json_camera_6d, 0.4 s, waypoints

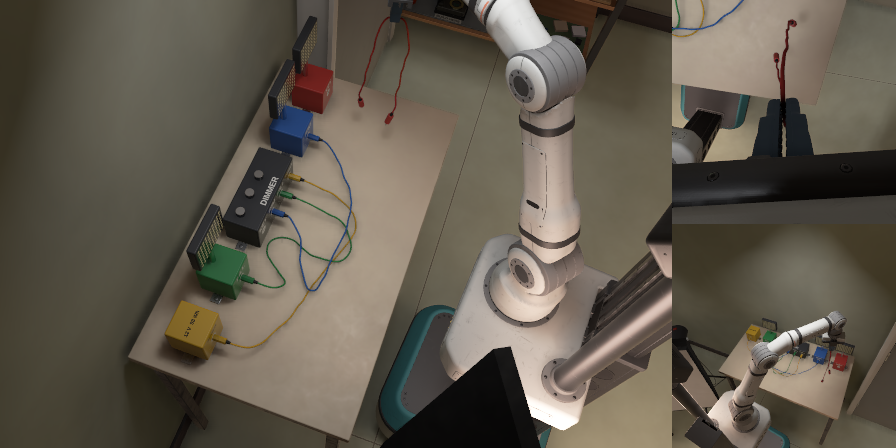R 122 -430 1344, -5 44 90, 7 -89 44, 3. Base. Camera 1416, 3 -47 -88
{"arm": {"position": [0.122, -0.430, 1.344], "rotation": [-0.996, -0.087, -0.010, 0.074, -0.893, 0.445], "gripper": 0.003}, "base": [0.000, 0.000, 0.000]}

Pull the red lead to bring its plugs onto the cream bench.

{"arm": {"position": [0.143, -0.408, 1.414], "rotation": [-0.964, -0.248, 0.093, 0.262, -0.850, 0.457], "gripper": 0.005}, "base": [0.000, 0.000, 0.000]}
